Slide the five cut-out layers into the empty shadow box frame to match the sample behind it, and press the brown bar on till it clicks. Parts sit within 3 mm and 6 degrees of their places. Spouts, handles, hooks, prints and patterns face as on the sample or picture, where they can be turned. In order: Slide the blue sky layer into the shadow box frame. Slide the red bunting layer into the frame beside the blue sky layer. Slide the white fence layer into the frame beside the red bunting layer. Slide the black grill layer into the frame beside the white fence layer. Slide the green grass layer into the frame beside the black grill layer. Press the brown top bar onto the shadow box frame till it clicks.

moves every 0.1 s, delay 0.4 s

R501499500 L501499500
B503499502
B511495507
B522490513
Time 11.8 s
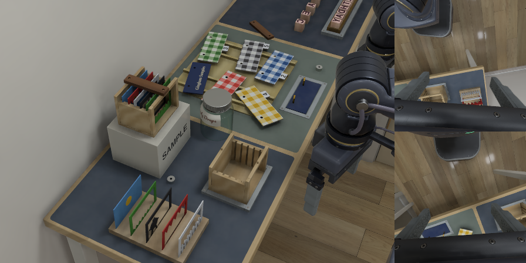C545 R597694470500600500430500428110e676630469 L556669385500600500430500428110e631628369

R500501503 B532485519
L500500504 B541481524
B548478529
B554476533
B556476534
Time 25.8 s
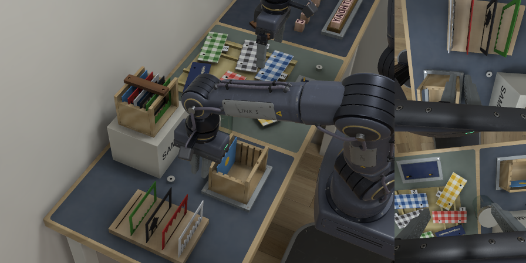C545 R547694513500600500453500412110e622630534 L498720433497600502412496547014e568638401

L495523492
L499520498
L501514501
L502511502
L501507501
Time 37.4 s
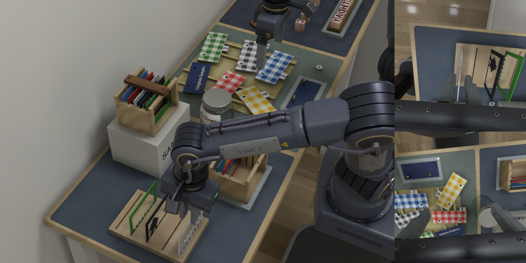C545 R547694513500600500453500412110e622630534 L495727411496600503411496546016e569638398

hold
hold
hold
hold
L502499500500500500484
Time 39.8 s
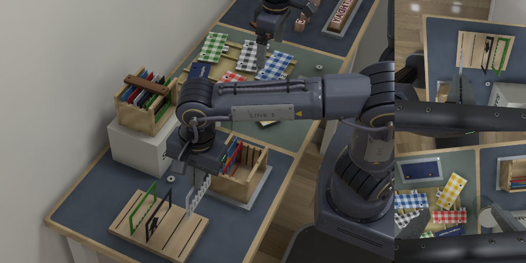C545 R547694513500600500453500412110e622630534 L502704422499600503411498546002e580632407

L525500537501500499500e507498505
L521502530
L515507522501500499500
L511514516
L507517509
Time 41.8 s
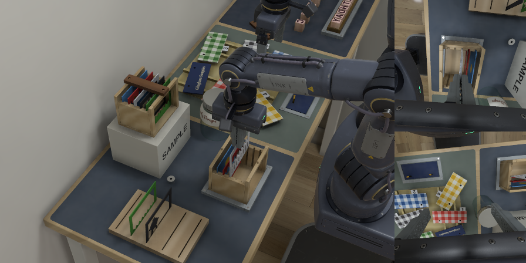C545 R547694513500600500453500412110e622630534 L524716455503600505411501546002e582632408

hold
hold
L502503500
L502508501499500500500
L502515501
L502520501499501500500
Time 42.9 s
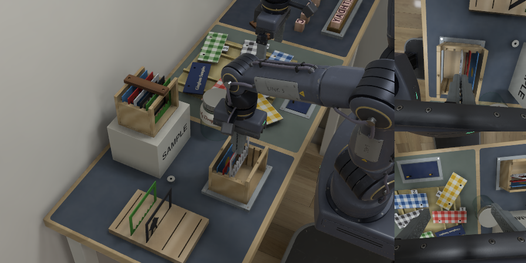C545 R547694514500600500453500412110e622630534 L525724456501600500412501547002e573635404

L502507500
hold
L501500500
hold
hold
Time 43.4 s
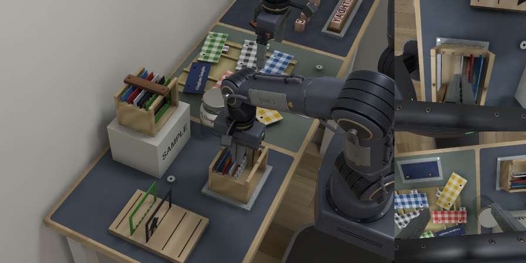C545 R547694513500600500453500412110e622630534 L525731456501600500411501547002e569637403

L501499500500500500510
hold
hold
hold
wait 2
L501497500
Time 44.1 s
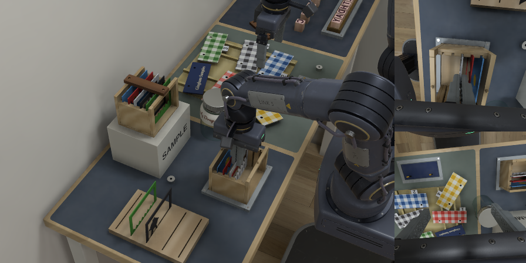C545 R547694513500600500453500412110e622630534 L525732456501600500412501547002e568637402

L501492500
L500483499
L497472497
L487473490500500501500
L473482479
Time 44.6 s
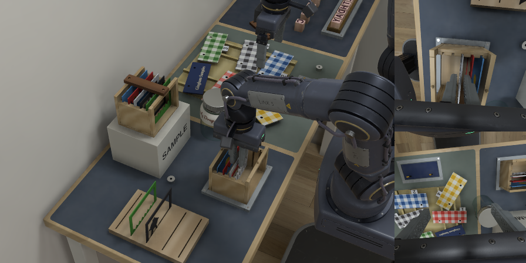C545 R547694513500600500453500412110e622630534 L525732456501600500412501547012e568637403

L463492471501500501500
L458498468501500502500e481511486
L458500469e477514484
L458499469500500502500e477515485
L458499469500500503500e477516486
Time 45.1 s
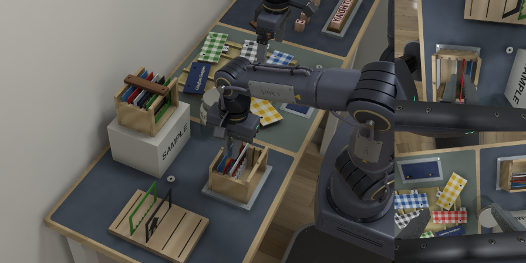C545 R547694514500600500453500412110e622630534 L516721449500600501411500547012e573635403

L459500468
L461500471500500502500
L464501474501500502500
L474507480
L485518488
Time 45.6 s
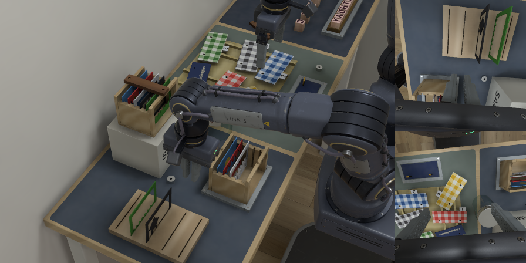C545 R547694513500600500453500412110e622630534 L492721432497600502412497547012e560644395

L494523495
L499519499
L501513501
L502509501
L502506501
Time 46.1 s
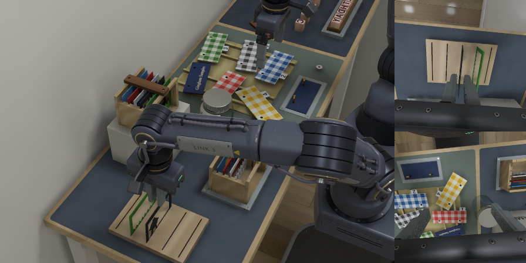C545 R547694513500600500453500412110e622630534 L477725421496600503412495546012e552651392

L501502500
L501500500
hold
hold
L501499501500500501488
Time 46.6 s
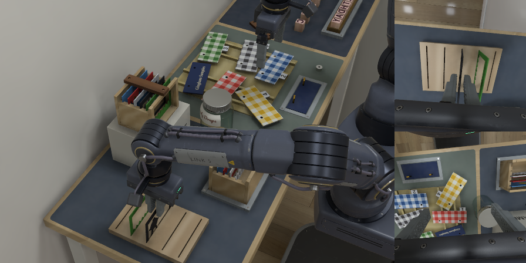C545 R547694513500600500453500412110e622630534 L477733420496600503412495547012e549653391

hold
hold
hold
L502495500
L502490500
L502480500500500499500
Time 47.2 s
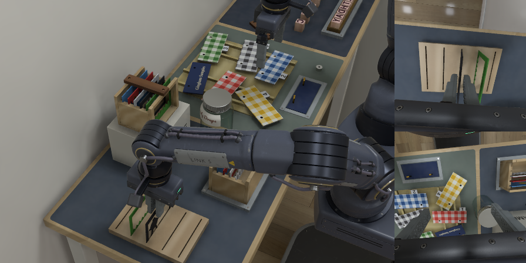C545 R547694513500600500453500412110e622630534 L477733421495600503412494546003e550653390

L502467500
L503457502500500499500e506493504
L506449503500500498500
L515454508
L529463518501500498500
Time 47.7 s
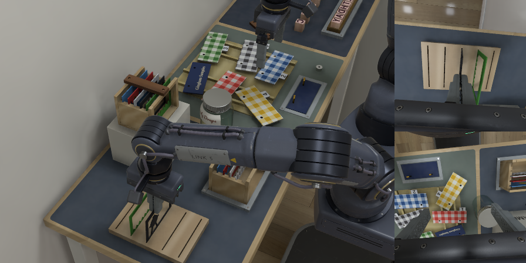C545 R547694513500600500453500412110e622630534 L477729420495600503412495546002e551652391

L540477525
L546489528501500498500
L548497530
L549500531501500498500
L548500530
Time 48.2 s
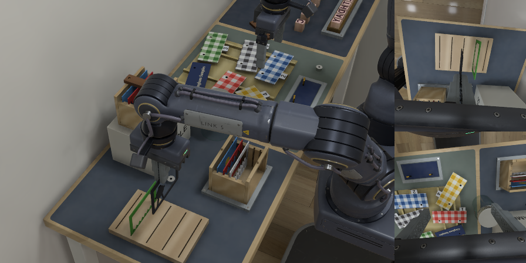C545 R547694513500600500453500412110e622630534 L485704426498600504411497546002e562642397

L548499530501500498500
L544499527
L536501522e528493519
L527506516500500499500e519496514
L520513512e510498508
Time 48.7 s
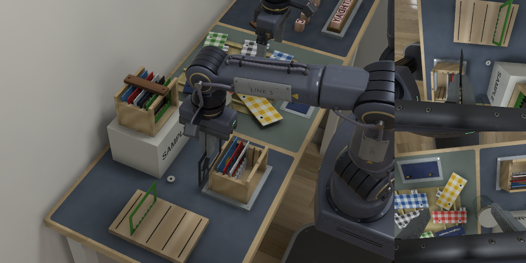C545 R547694513500600500453500412110e622630534 L508703441501600505411498546002e579633406

L512516507501500499500e503500502
L506515503
L503510501
hold
hold
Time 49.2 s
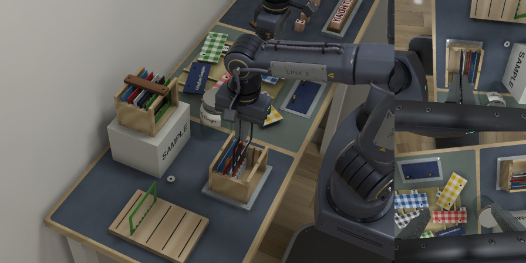C545 R547694514500600500453500412110e622630534 L526706452503600505411500546002e593629415

hold
L502503501500500501505
L502506501
L502508501
L502508500
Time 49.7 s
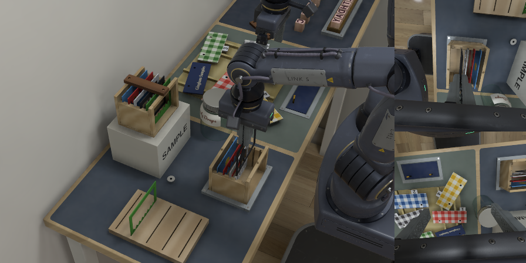C545 R547694514500600500453500412110e622630534 L527711453503600506411500546002e592629415

L501505499
L501504498499500501500
L501503500498500501500
L502502502497500502500
L502501502
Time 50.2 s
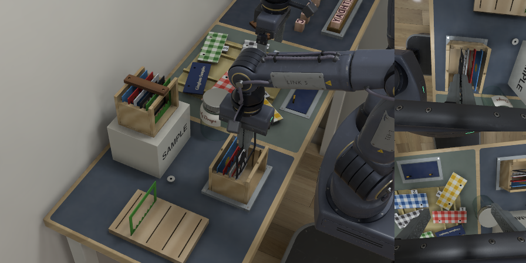C545 R547694514500600500453500412110e622630534 L528715453502600506411500546002e590629414

hold
hold
L502505500499500500500
L503512501498500500500
L502521501
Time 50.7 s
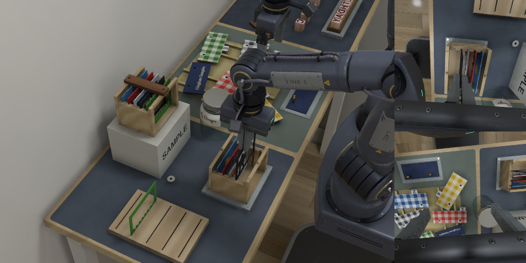C545 R547694514500600500453500412110e622630534 L528716453500600502411499546002e590629414

L501526500
L501524500
L501518501500500501500
L502513500
L502510500
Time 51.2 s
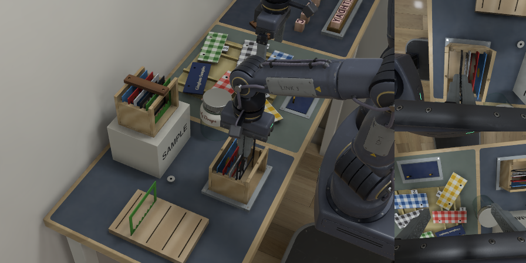C545 R547694514500600500453500412110e622630534 L528725454501600501411500546002e581632408

hold
hold
hold
L501500500500500500510
L501500500
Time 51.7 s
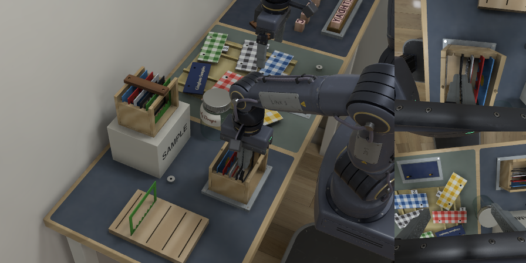C545 R547694513500600500453500412110e622630534 L528732454500600501411500546002e574635404

hold
hold
L502498500
L501493500
L500487499
L497477498
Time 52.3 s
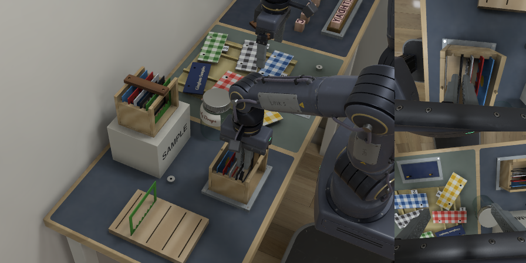C545 R547694513500600500453500412110e622630534 L528732454500600501411500546012e574635404

L490470495
L475477488
L460489480500500501500e470513478
L452497477e460520471
L450499476500500501500e461524474
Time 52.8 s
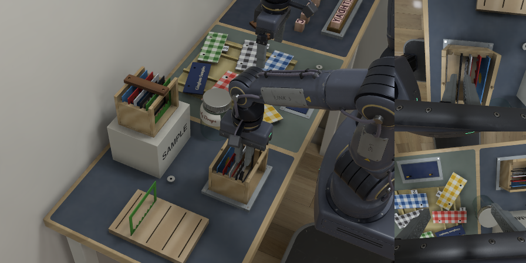C545 R547694513500600500453500412110e622630534 L527727453500600501411500546012e580632407

L451500477500500502500e464524480
L451500477500500502500
L452500478500500502500
L452500478500500502500
L453499478500500502500
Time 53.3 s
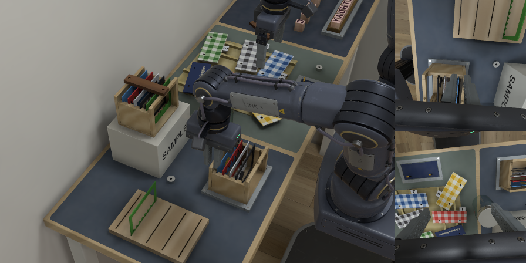C545 R547694513500600500453500412110e622630534 L503720442499600501411499546012e563642396

L455500479500500502500
L466508485
L477515490
L489519495
L498518499
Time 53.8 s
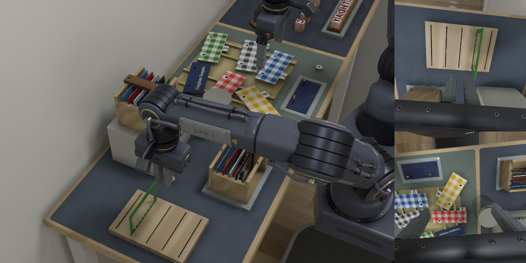C545 R547694513500600500453500412110e622630534 L479721430497600502411496546012e549652392

L501515500e497507495
L501511501
L501505501
hold
hold
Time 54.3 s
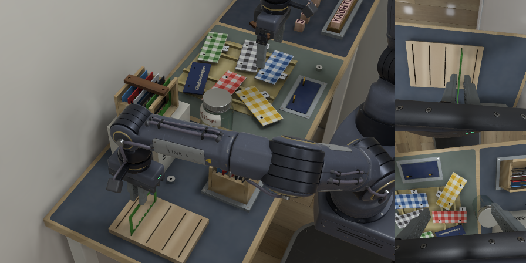C545 R547694513500600500453500412110e622630534 L467730425496600502411496546012e540661391

hold
hold
L501499501500500500488
hold
L502499500
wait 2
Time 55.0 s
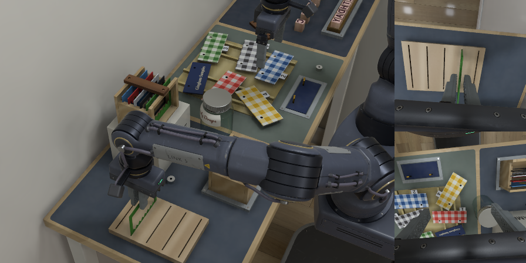C545 R547694513500600500453500412110e622630534 L467732425496600502411495546012e540662390

hold
L501495501
L502490500
L502481500
L502469501
L503458502501500499500
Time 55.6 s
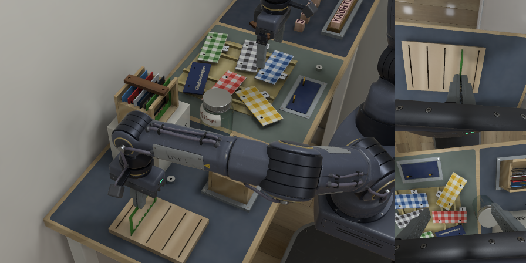C545 R547694513500600500453500412110e622630534 L467732425496600502411496546002e540662390

L505451502
L514452505500500498500
L529463511500500498500e518483503
L542475517e529479499
L549488519501500499500e536475500
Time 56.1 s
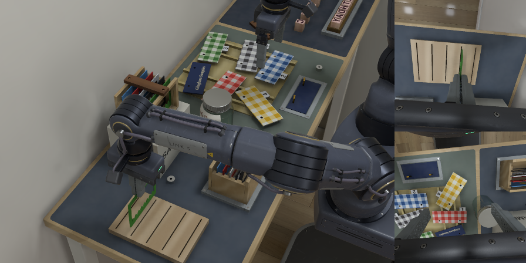C545 R547694513500600500453500412110e622630534 L468716425497600503411496546002e543656394

L551497520501500498500
L553500521
L553500521501500498500
L552499521
L552499521501500498500
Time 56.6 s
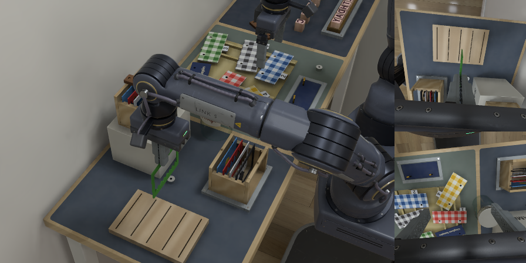C545 R547694513500600500453500412110e622630534 L484702432498600503411497546002e555647395

L550499520
L545500517
L536501514500500499500
L527506510
L520513507
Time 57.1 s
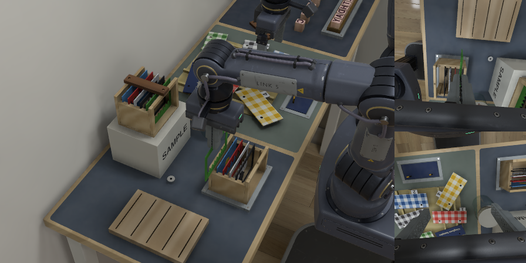C545 R547694513500600500453500412110e622630534 L512702443501600504411499546002e582631409

L513516505
L506515502e501500502
L503510500
hold
L501500500
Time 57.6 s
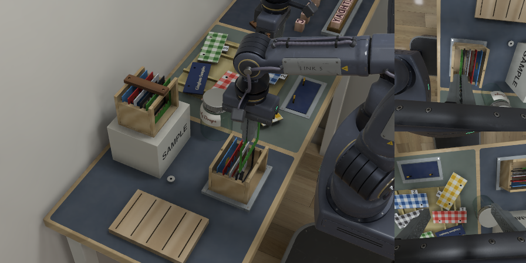C545 R547694514500600500453500412110e622630534 L530706451502600504411500546002e600628423

hold
hold
L501503499500501500505
L502506499
L502508499
L501508499
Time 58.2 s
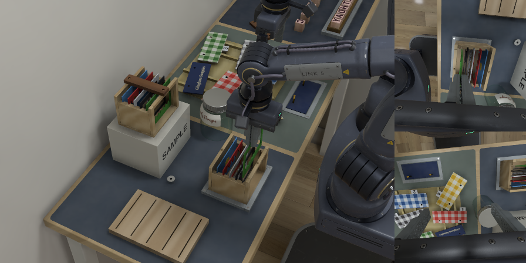C545 R547694514500600500453500412110e622630534 L531710451503600504411500546002e600628423

L500506499
L501504499
L502502500499500501500
L502502502497500502500
hold
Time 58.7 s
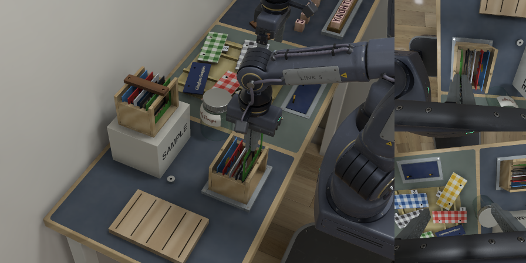C545 R547694514500600500453500412110e622630534 L531714451503600504412500547002e598628422

hold
hold
hold
hold
L502504501499500501500
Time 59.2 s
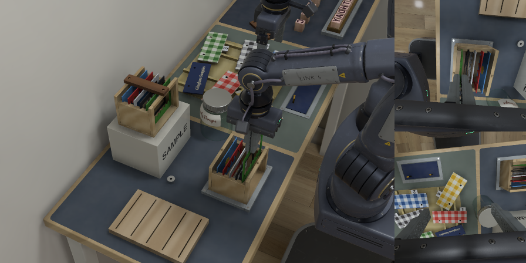C545 R547694514500600500453500412110e622630534 L531715451501600501412500547002e598628422

L503511501
L502519501499500501500e490500498
L501524500e484500495
L501522500e483501492
L501517500e485502490
L501512500e487503491
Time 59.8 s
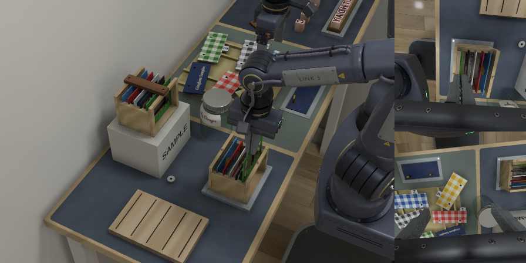C545 R547694514500600500453500412110e622630534 L532718452500600501412500547002e597628422

L502509500
hold
L501501500
hold
hold
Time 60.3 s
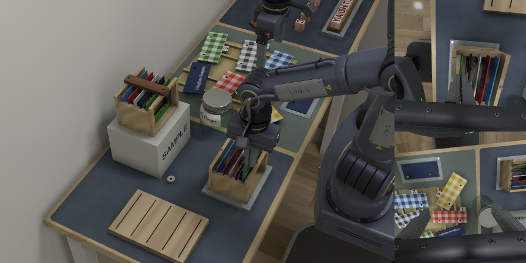C545 R547694514500600500453500412110e622630534 L532729452500600500412500547002e589629417

R502501506500501500460 L502499500499499500512
R503502513500502500460 L502498500
R504504525500504500460 L501494500500500500500
R505506536500506500500 L501488499
R506509546500508500460 L499478497
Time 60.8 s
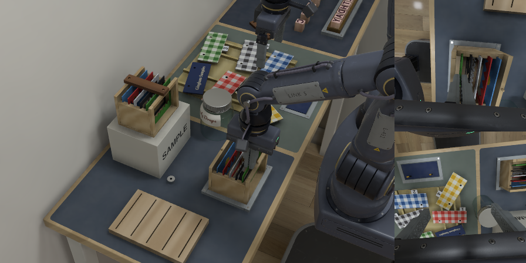C545 R547694514500600500453500412110e622630534 L532730452500600500412500547002e587629416

R507511551500509501463 L496470492
R507511553500509501500 L489472479
R507510554500509500500 L481477466e504500504
R506510552501509500500 L476484459e494500498
R506511553501509500500 L475489457e487501492
